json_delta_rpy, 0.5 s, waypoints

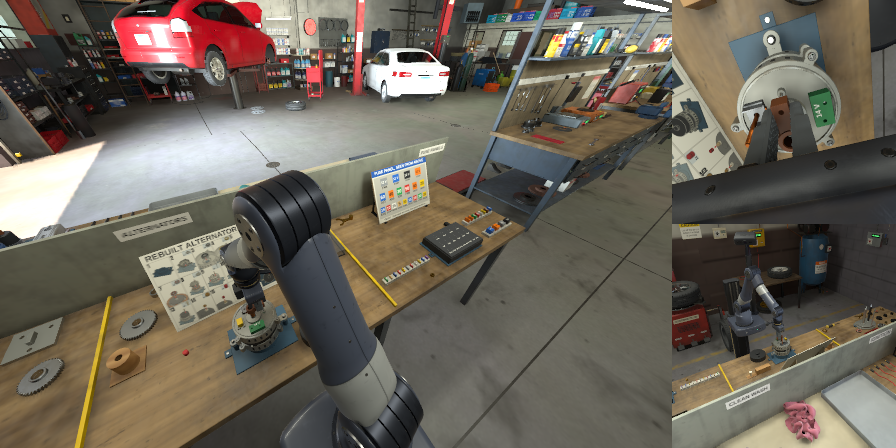R 468 128 190, 0 0 -100, -100 -1 0, 15. Base. Camera 15 111 821, 67 -39 -63, -50 -87 0

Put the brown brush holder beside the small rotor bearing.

{"arm": {"position": {"x": 0.6, "y": 0.1, "z": -12.9}, "rotation": {"roll": 0.0, "pitch": 0.0, "yaw": 0.2}, "grip": 0.00}}
